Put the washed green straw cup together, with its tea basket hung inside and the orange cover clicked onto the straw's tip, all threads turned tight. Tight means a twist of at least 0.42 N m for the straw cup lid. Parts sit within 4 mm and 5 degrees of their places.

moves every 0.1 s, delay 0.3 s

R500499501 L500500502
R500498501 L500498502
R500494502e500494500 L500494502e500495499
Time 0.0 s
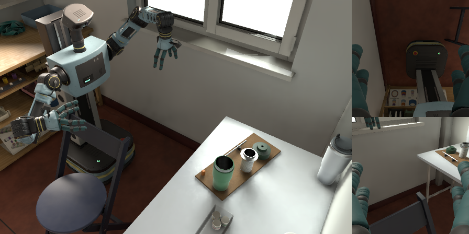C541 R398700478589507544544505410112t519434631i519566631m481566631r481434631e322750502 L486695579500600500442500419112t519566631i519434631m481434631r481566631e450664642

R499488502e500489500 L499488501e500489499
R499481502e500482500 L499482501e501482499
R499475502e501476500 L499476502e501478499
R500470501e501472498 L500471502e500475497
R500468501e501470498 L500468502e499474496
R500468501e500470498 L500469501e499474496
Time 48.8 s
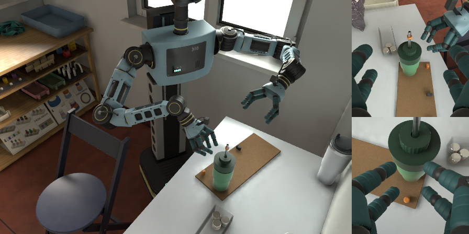C541 R532722447562570464452499412031t519476631i519523631m481523631r481477631e423703481 L575678459433549444436500577092t519554631i519446631m481446631r481554631e627669563

R496543504499495497500
R497529502
R498516502
hold
R500502501
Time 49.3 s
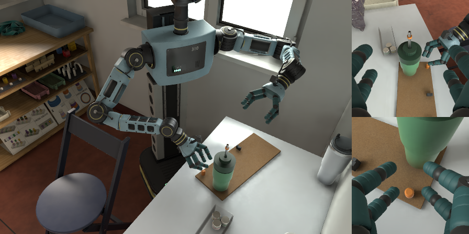C541 R530745450570565471461500408031t519476631i519523631m481523631r481477631e418706488 L575678459433549444436500577092t519554631i519446631m481446631r481554631e627669563

hold
hold
hold
hold
hold
R500499501
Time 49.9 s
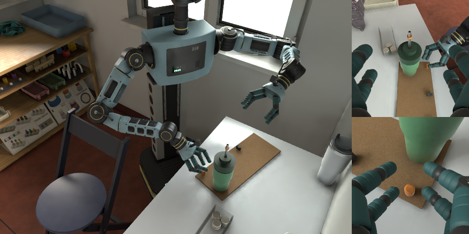C541 R530748450570565471461500408031t519476631i519523631m481523631r481477631e418706488 L575678459433549444436500577092t519554631i519446631m481446631r481554631e627669563

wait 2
R501502500
R502506500
R504512500
R505516500
R504515500
R502513500t500505500i500495500m500495500r500504500
R500508500
Ri500495500
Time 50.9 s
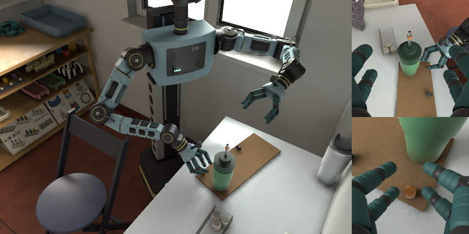C541 R531753449570565471461500408031t519476631i519523631m481523631r481477631e420709489 L575678459433549444436500577092t519554631i519446631m481446631r481554631e627669563

R499502501t500505500i500495500m500495500r500504500
Rt500505500i500495500m500496500r500504500
R500500501i500495500m500496500
Rt500505500i500495500m500496500r500504500
Rt500505500i500495500m500495500r500504500
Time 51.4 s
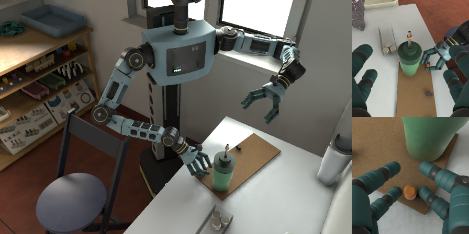C541 R532755449570565471461500408019t519482631i519517631m481517631r481482631e421709489 L575678459433549444436500577092t519554631i519446631m481446631r481554631e627669563

Rt500505500i500495500m500501500r500499500
Rt500505500i500495500m500501500
Rt500505500i500495500
Rt500505500i500495500
Rt500501499i500498499m500496499r500503499
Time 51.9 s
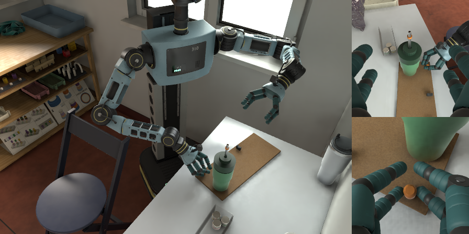C541 R532756449570565471461500408004t519490631i519510631m481515632r481483631e421710489 L575678459433549444436500577092t519554631i519446631m481446631r481554631e627669563

R499496500t500509495i500485492m500483493r500517494
R499491500t500503500i500497500m500494500r500504501
R500479500500501500500t500501500i500497499m500497499r500501500
R500464501500502500500t500502499i500495498m500496498r500503498
R500448500500504500500r500504498
